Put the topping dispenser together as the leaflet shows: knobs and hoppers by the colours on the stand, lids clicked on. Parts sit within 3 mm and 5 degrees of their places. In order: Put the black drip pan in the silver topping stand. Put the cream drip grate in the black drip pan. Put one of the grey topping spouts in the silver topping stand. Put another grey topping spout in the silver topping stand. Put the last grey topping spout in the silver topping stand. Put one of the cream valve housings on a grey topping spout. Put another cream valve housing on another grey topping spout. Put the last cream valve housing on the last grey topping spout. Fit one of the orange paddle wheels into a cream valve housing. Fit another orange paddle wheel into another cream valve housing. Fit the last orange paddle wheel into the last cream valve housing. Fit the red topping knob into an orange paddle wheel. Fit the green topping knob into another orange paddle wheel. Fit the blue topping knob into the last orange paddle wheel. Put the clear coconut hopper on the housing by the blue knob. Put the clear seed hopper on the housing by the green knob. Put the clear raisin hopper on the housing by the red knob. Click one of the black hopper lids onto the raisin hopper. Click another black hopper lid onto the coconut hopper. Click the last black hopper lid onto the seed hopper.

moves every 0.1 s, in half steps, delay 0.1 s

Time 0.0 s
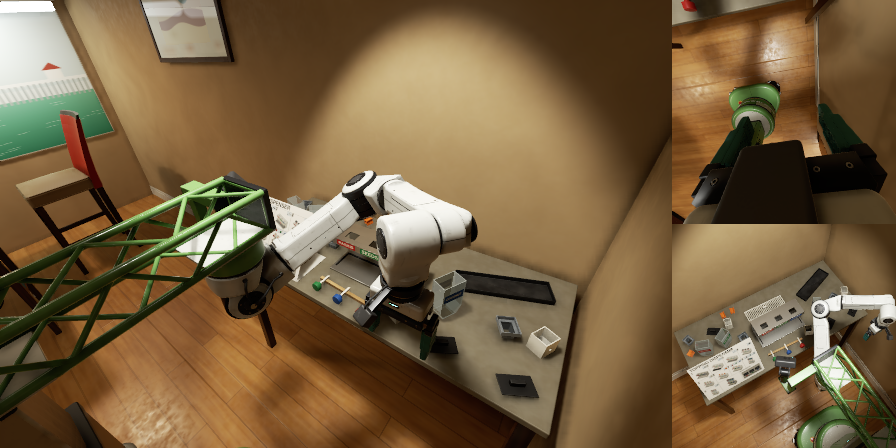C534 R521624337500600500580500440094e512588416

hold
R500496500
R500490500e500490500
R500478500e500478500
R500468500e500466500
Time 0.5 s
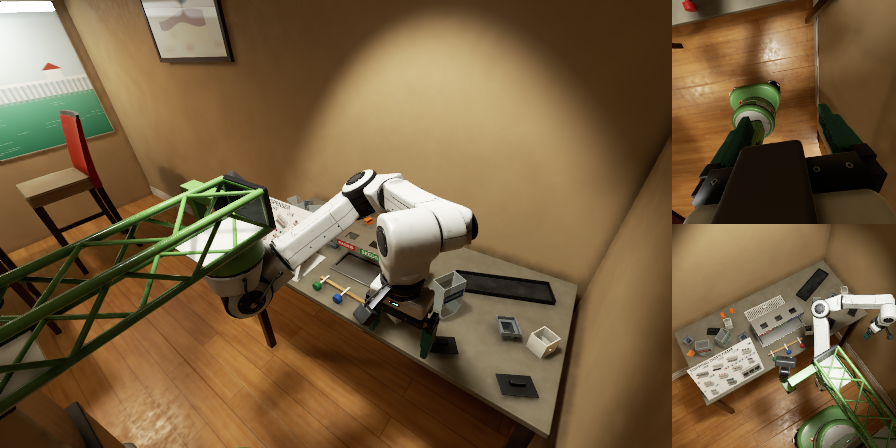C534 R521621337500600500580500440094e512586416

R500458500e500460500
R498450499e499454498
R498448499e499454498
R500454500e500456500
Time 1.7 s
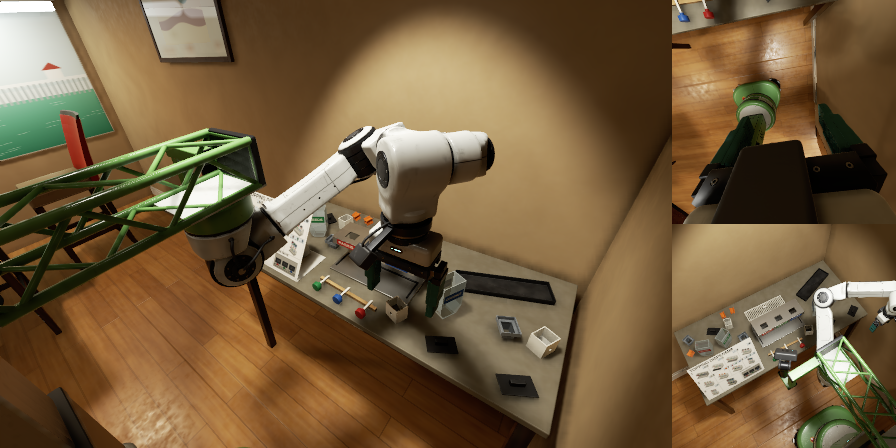C534 R521593337500600500580500440094e512559416

R498456499e500458500
R500456500e500458500
R500462500e502460501
R500458500e500458500
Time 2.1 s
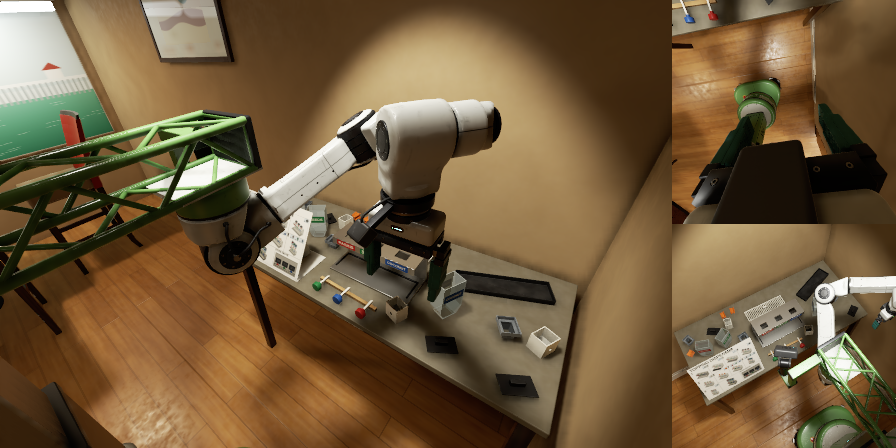C534 R521585337500600500580500440094e512550416

R500458500e500458500
R500456500e500458500
R500458500e500458500
R500458500e500458500
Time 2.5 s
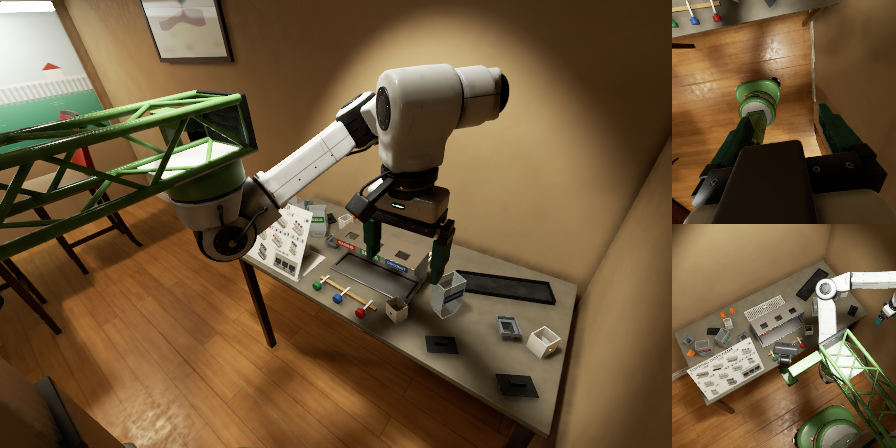C534 R521576337500600500580500440094e512541416

R500464500e501462502
R500474500e501468502
R498486499e501480502
hold
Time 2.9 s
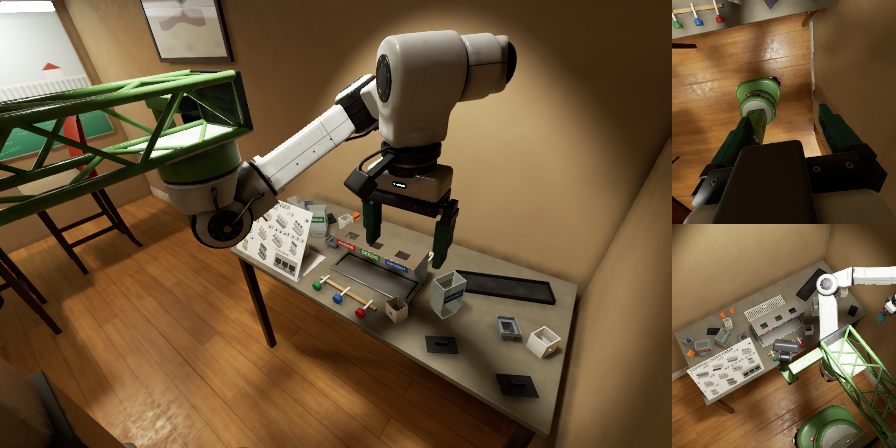C534 R521570337500600500580500440094e512534416

R500498500
hold
hold
hold
B501499500
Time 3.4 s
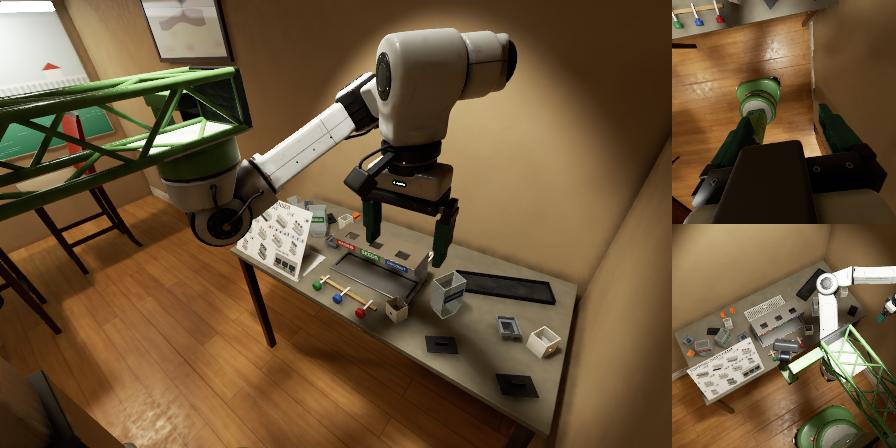C534 R521570337500600500580500440094e512534416

B505495500
B511488499
B516482499
B522476499
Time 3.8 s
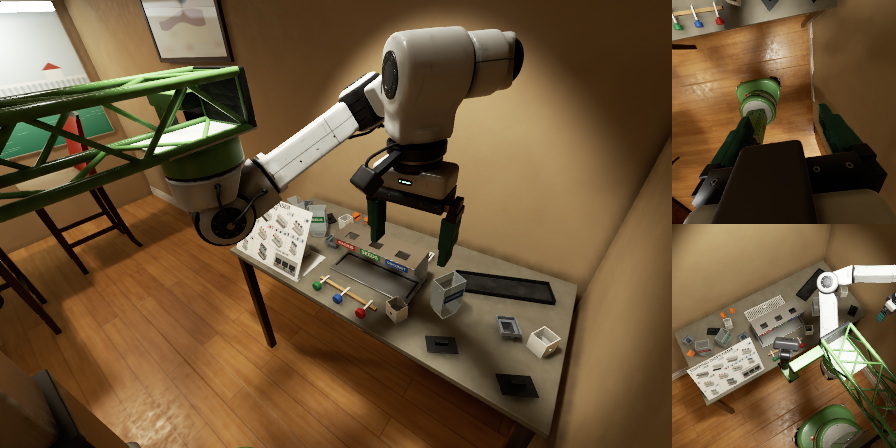C534 R526570338500600500580500440094e519534416

B526471498
B530467498
B534464498
B536461498
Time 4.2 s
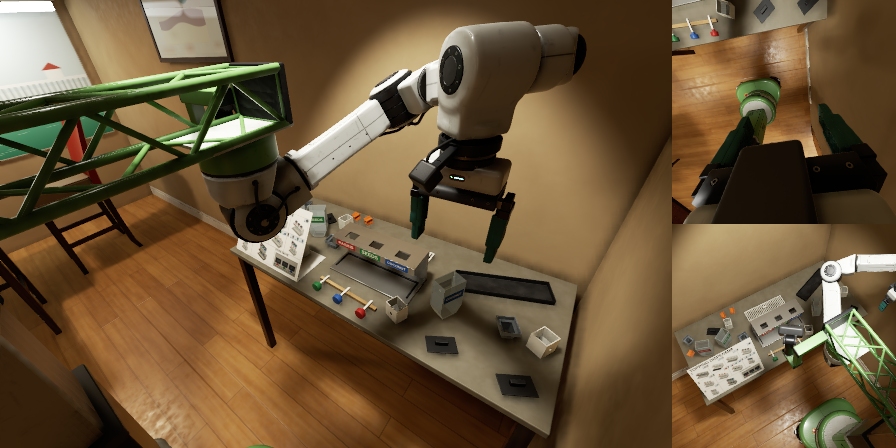C534 R541570338500600500580500440094e533534417

B537459497
B537459497
B537460498
B536461498
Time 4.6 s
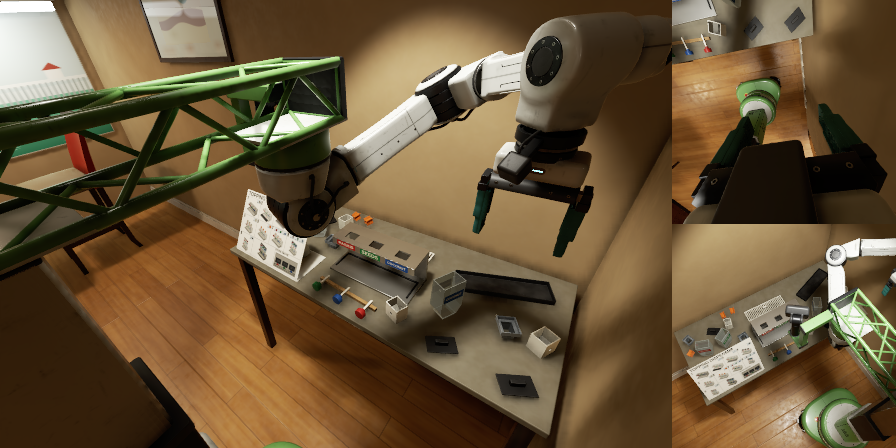C534 R568570340500600500579500439094e564534419

B533464498
B529468498
B525473498
B520478498
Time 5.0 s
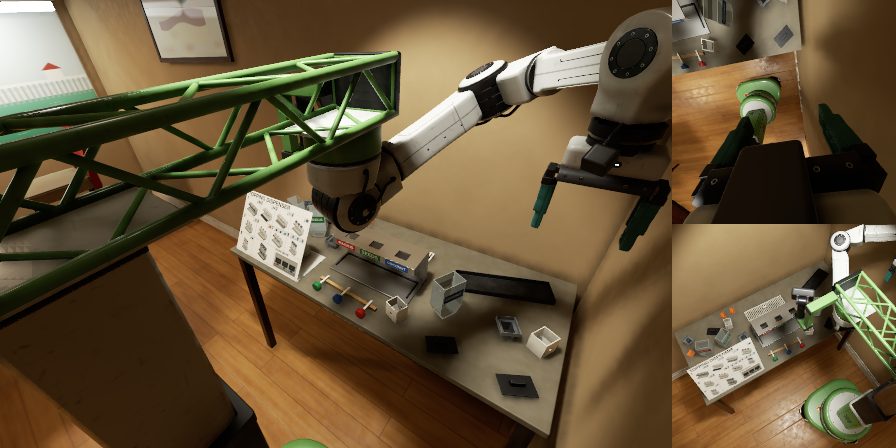C534 R589570341500600500579500439094e584534420

B515484499
B509490500
hold
hold
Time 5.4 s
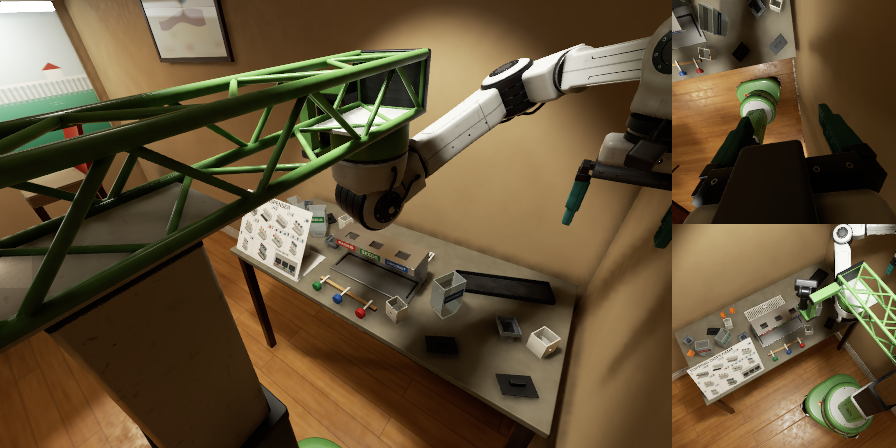C534 R597570341500600500579500439094e590534420

hold
hold
hold
hold
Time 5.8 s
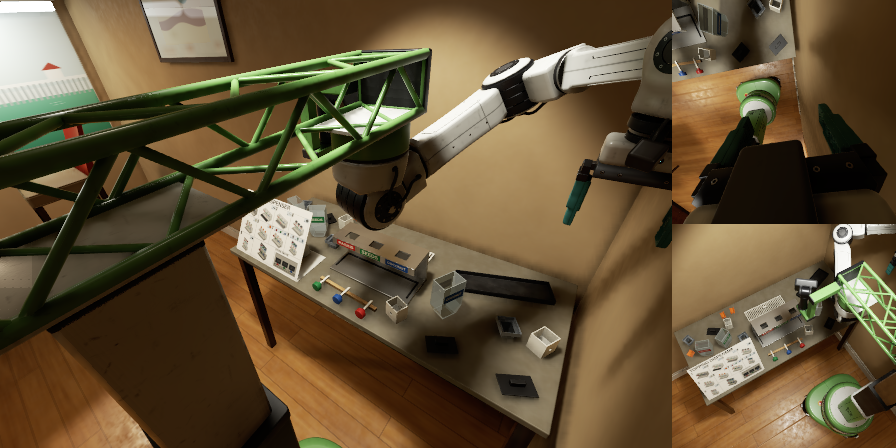C534 R597570341500600500579500439094e590534420

R506522518500506500460
R516546539500512500460
R525568559500518500460
R529582569500524500500e480550569
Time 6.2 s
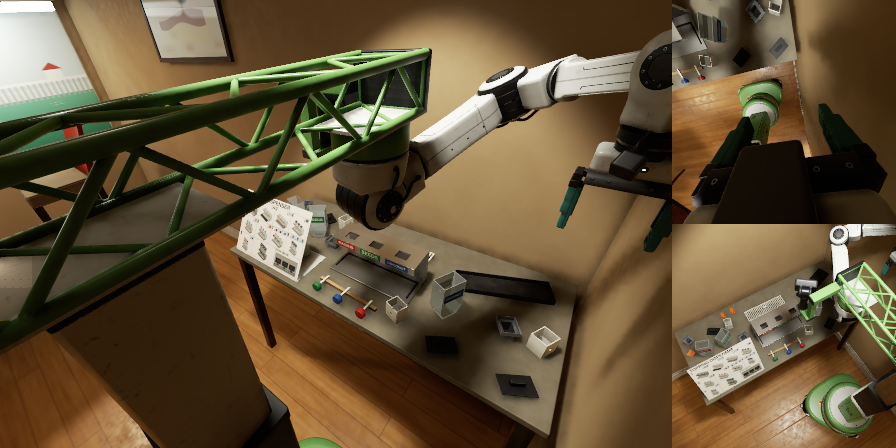C534 R599576347500600500575500434094e590538424

R530590575500526500500e468542573
R529590577500526500460e466550572
R531590577500526500460e467562568
R531590577500526500460
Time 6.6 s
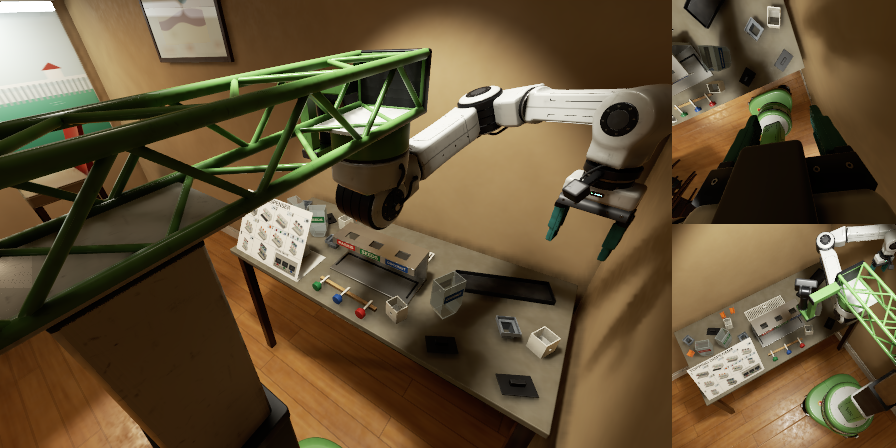C534 R606595362500600500561500421066e585549439

R531588577500524500467
R532590575500524498500
R532590575502526499500
R529590577502526500500e460554540
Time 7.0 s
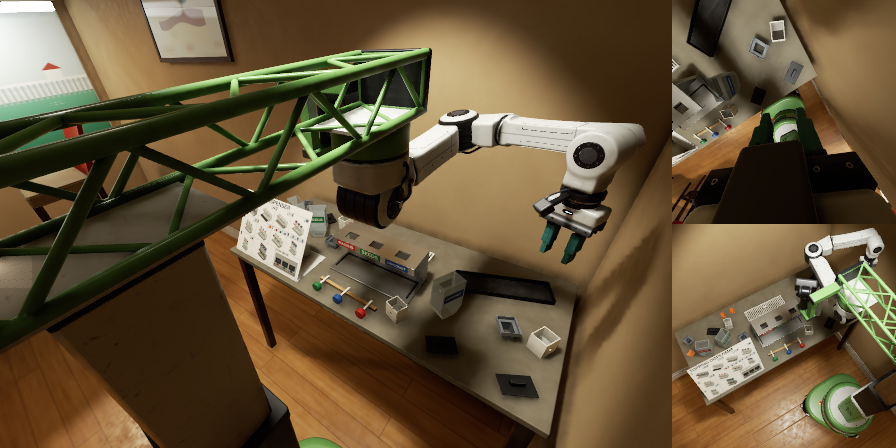C534 R613617381500600500543500410029e575568453

R529588577500526500500
R531588577500526498500
R532590575500526498500e463546524
R532590575500526500500e467548519
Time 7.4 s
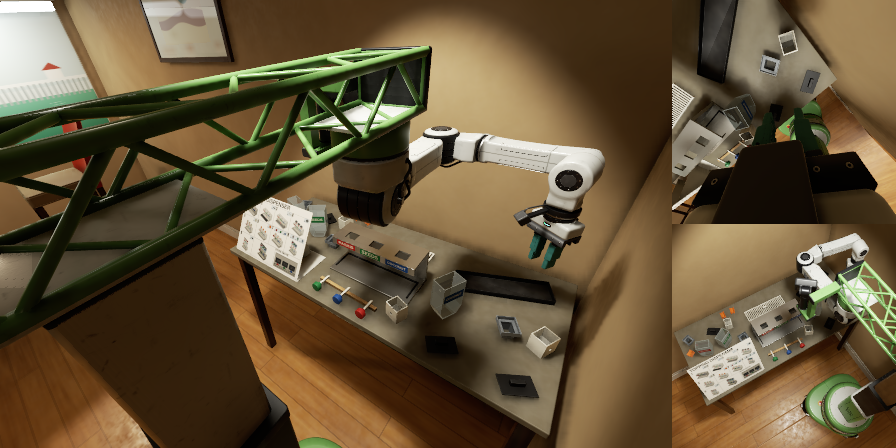C534 R620636397500600500526500403029e567578460

R529590577500524500500e468560513
R531588577500524498500e471554510
R530590575500526498500e476544507
R532590575500526498500e483538502
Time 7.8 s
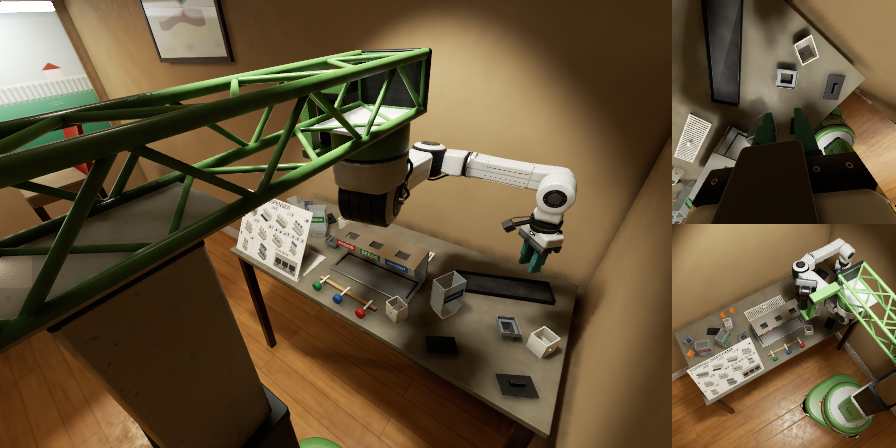C534 R625653411500600500510500401029e561587462

R531590577500526500500e488538497
R531588577500526500500e494538492
R532588575500526498500e498538489
R530588573502526499500e504538484
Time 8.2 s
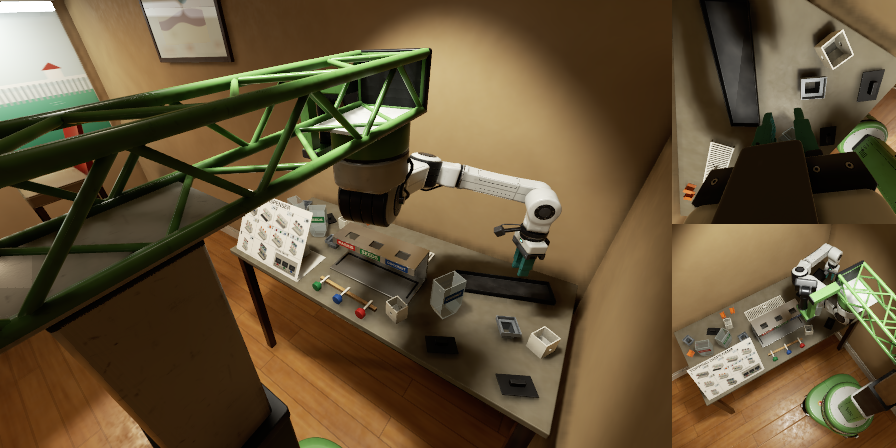C534 R632673427499600499491499400029e559596462

R528582566502524499500e508536481
R525570559500520498500e511532480
R520550544500514498500e510524484
R514532528500510498500e509514488
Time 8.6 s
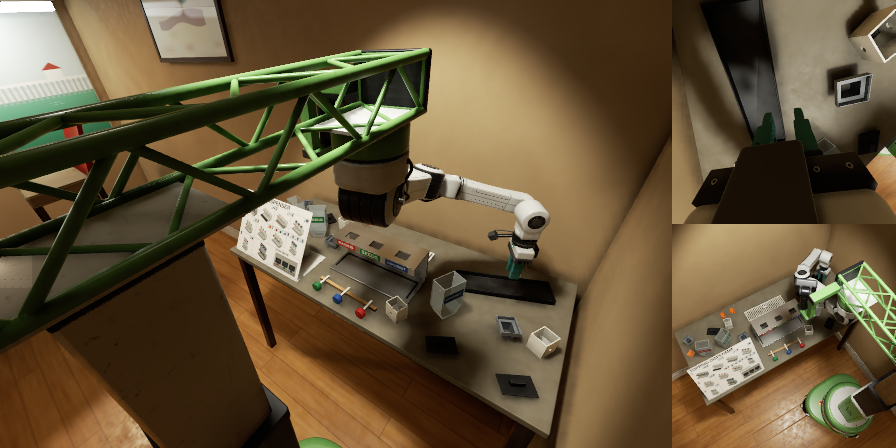C534 R637690442500600500474500403029e561605457

R507514512
hold
R500498498500500500500
R500498498
hold
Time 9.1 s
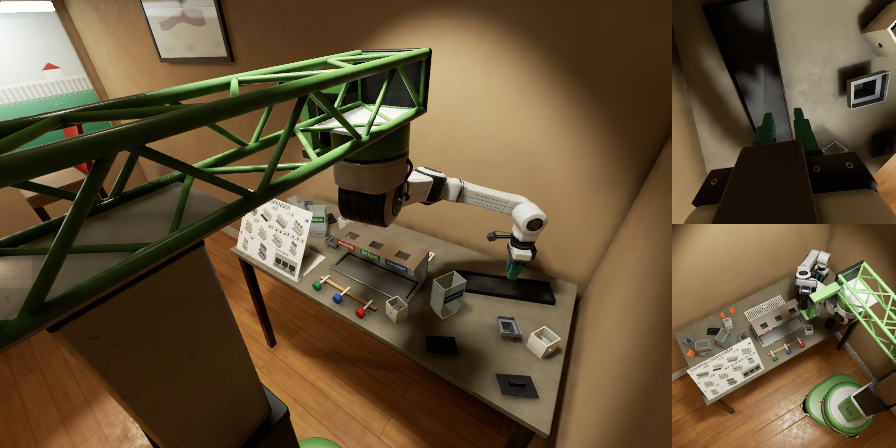C534 R638692444500600500472500404029e562605456

hold
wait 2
R498526500
R498554500
R499570498
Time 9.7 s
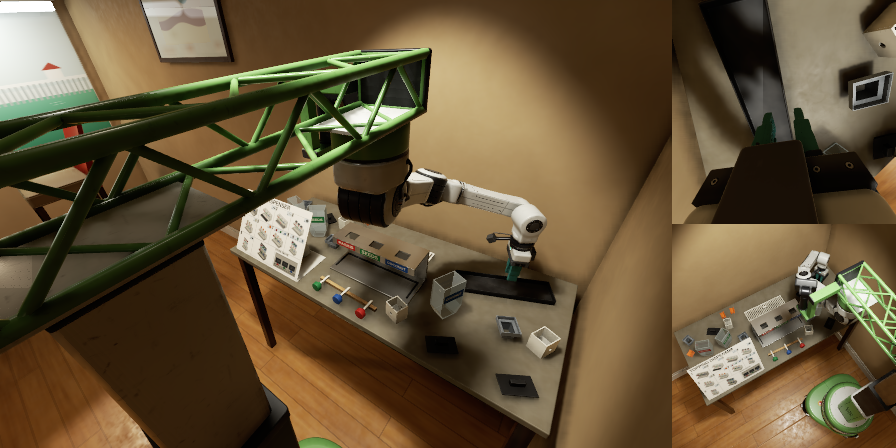C534 R638698444500600500472500404029e562609454

R498572500
R498574500
R498572500
R500560500
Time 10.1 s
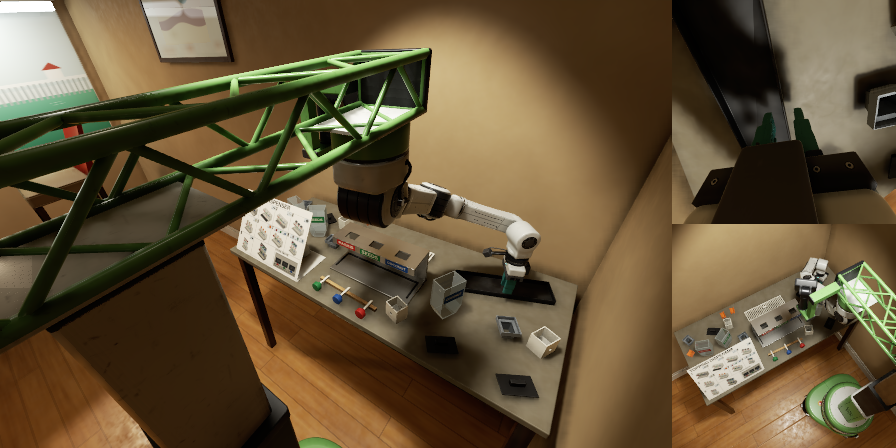C534 R638711443500600500472500404029e564615449

R500546500
R500524500
hold
hold
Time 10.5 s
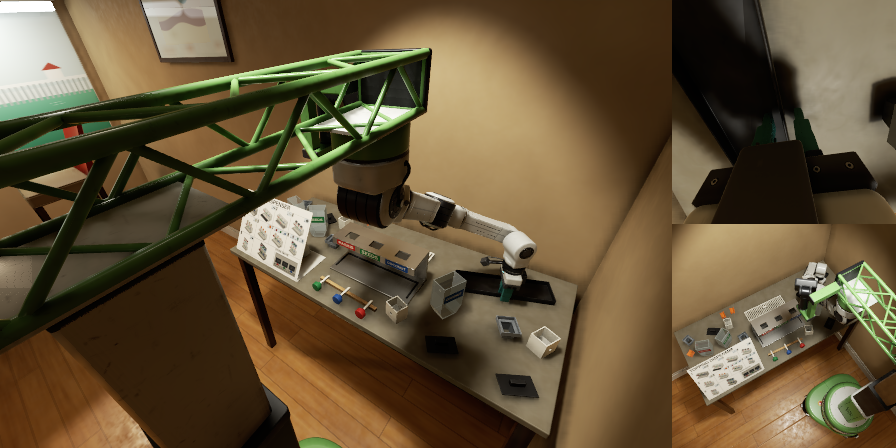C534 R638720444500600500472500404029e566621444

hold
hold
hold
R500500500500500500471
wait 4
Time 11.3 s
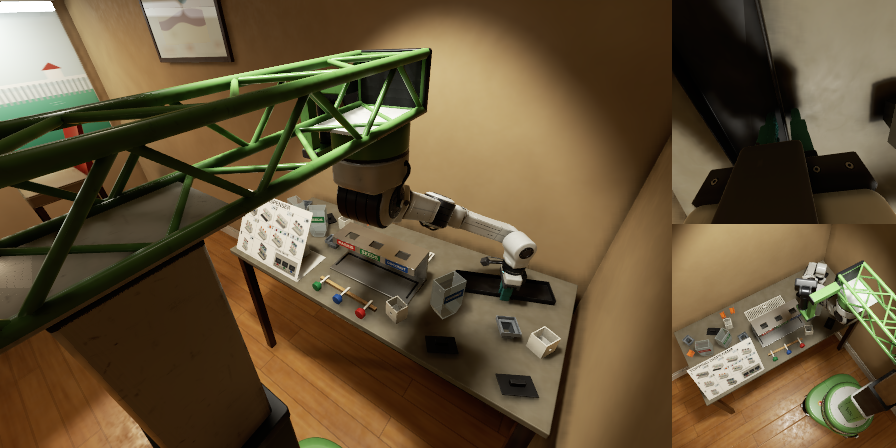C534 R638720444500600500472500404012e566621444

hold
R498494500e503492507
R500472500
R500446500
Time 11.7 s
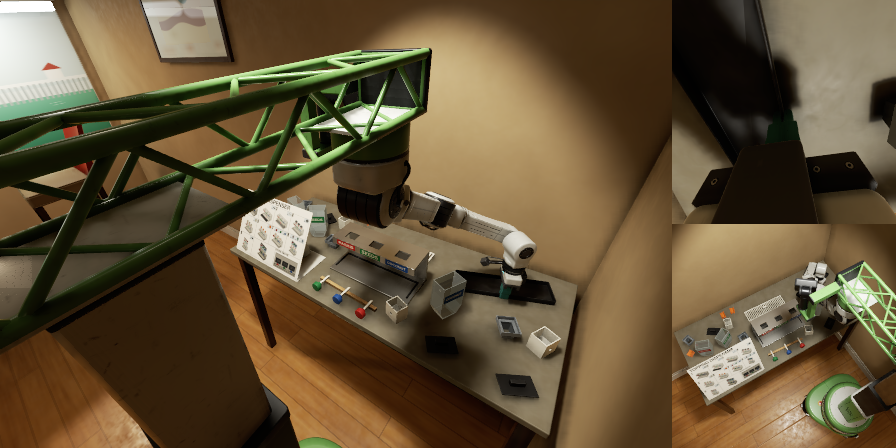C534 R638719443500600500472500404002e565619445

R502416500
R500396500e483446547
R500386500e485438546
R500386500e488438540
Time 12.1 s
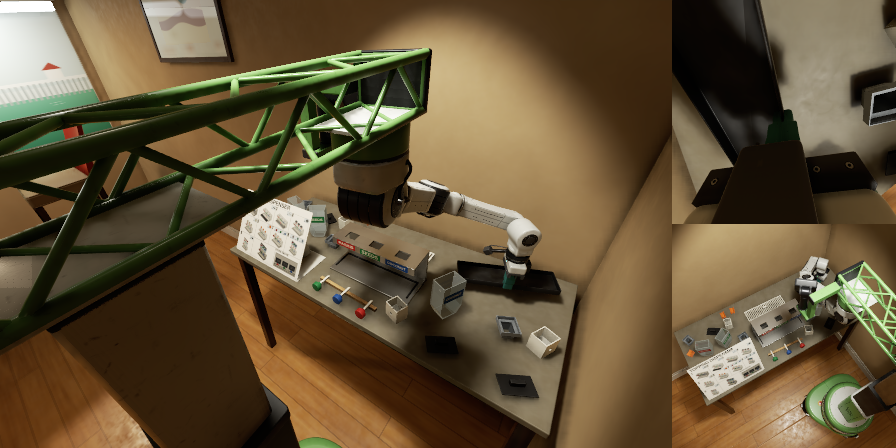C534 R638704443500600500472500404002e563612452

R500386500e490440535
R500386500e489442530
R500398500e493446523
R500416500e496452518
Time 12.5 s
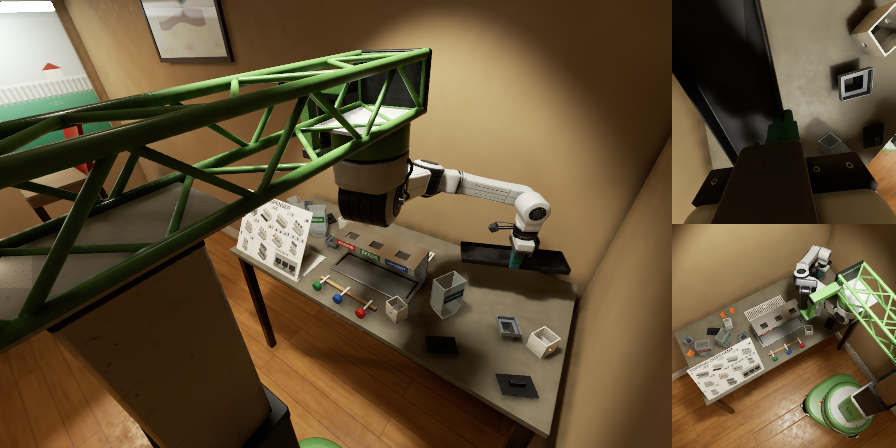C534 R638677443500600500472500404002e559596461

R500438500
R500458500
R500478498
hold
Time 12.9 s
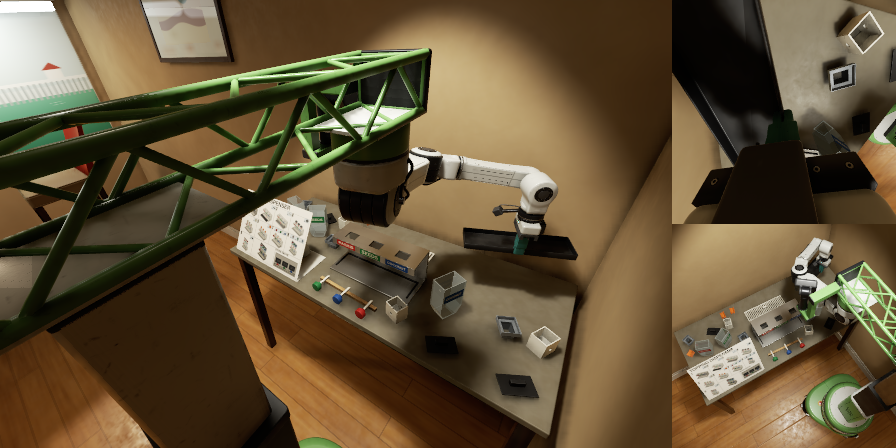C534 R638666444500600500472500404002e559591463

hold
hold
B497502500
B487506500
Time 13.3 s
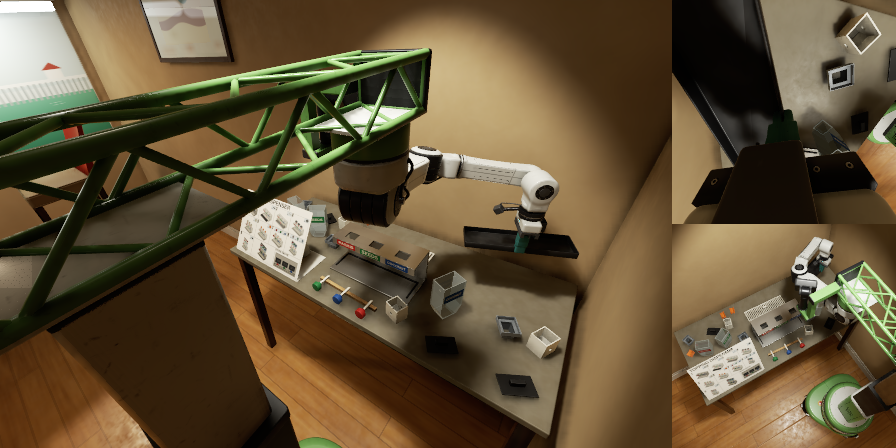C534 R638665443500600500472500404002e559591463

B474513500
B463518500
B458520499
R500498500 B460520499
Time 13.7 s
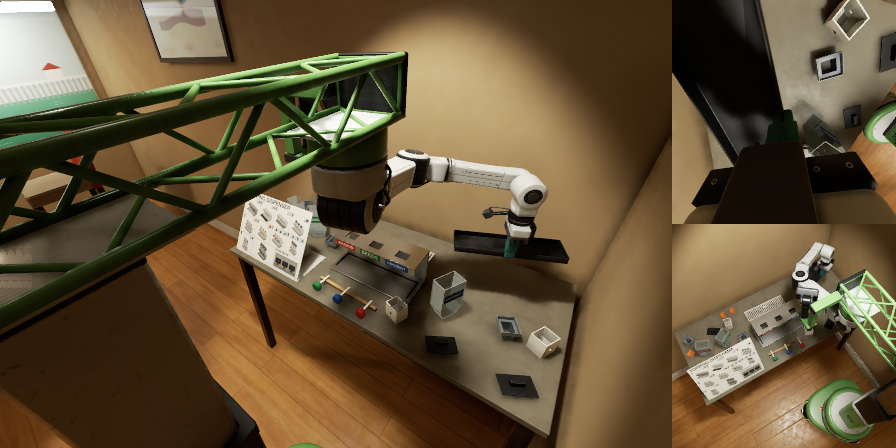C534 R623665436500600500472500404002e544591455

B466517500
B477511500
B490505500
hold
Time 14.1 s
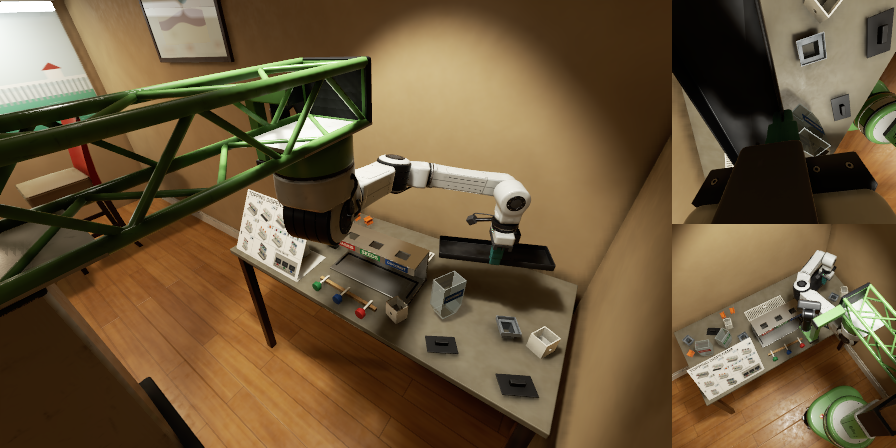C534 R612665430500600500472500404002e534591450

hold
hold
hold
hold
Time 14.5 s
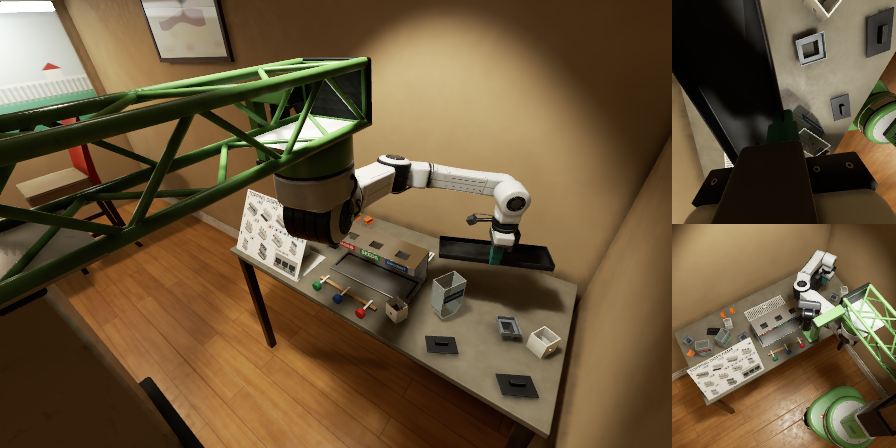C534 R613666431500600500472500404002e534591450

R500466500
R494434501500502500500
R464426506500506500500
R429442514500510500500e433464540
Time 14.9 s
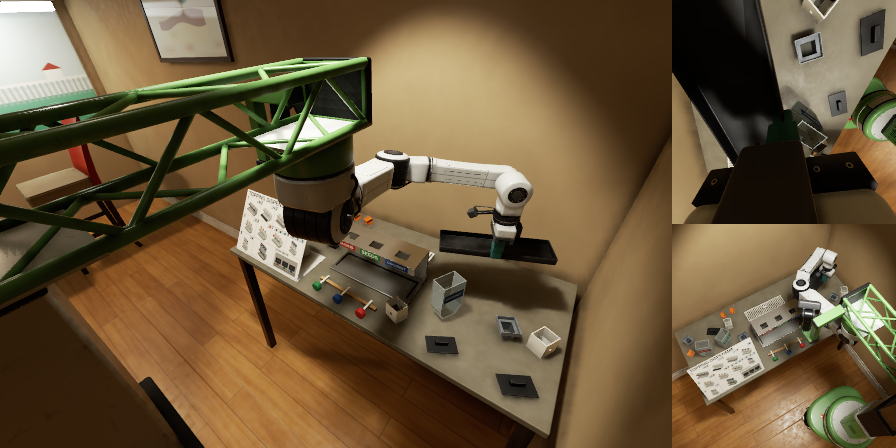C534 R610655431500600500470500405002e531586453

R398474521500510500500e405478545
R380504523500508500500e392498540
R371520523500508502500e381508534
R371520523500508502500e377504526
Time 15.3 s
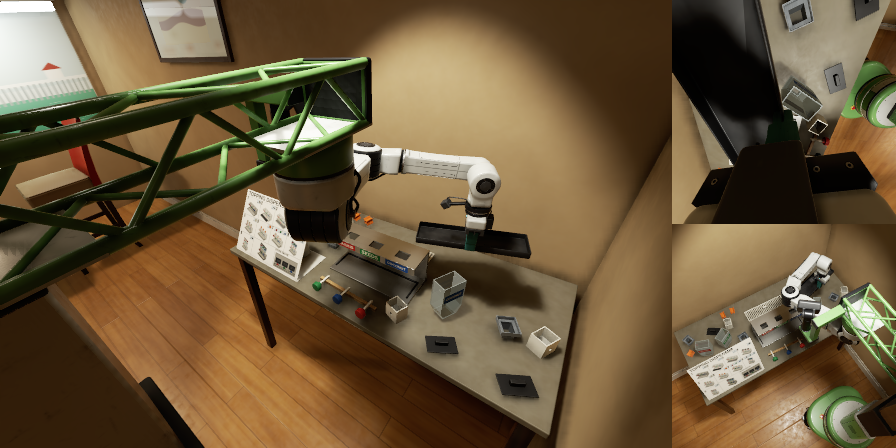C534 R586654436500600500464500407002e508584462

R371520523500508500500e373504517
R371520523502510500500e371504509
R371520523501510502500e369500500
R371520523500508502500e367498489
